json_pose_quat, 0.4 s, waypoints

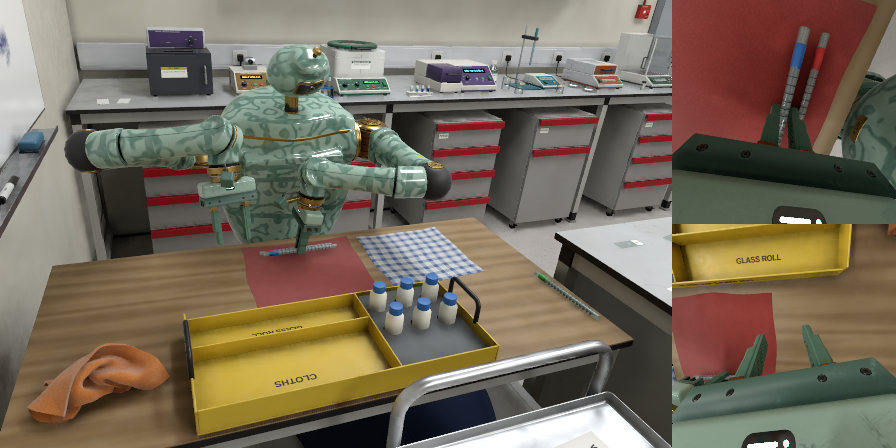R 482 -211 958, 26 5 -97, 17 -99 -1, 49. L 332 -21 823, -1 -18 -98, -100 -1 1, 12. Base. Camera 1433 -330 1462, -84 31 -44, 32 95 5
{"right": {"position": [0.482, -0.211, 0.958], "rotation": [0.015, -0.988, -0.083, -0.131], "gripper": 0.049}, "left": {"position": [0.332, -0.021, 0.823], "rotation": [0.065, 0.709, -0.700, 0.060], "gripper": 0.012}, "base": [0.000, 0.000, 0.000]}

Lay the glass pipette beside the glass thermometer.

{"left": {"position": [0.331, -0.021, 0.817], "gripper": 0.010}}
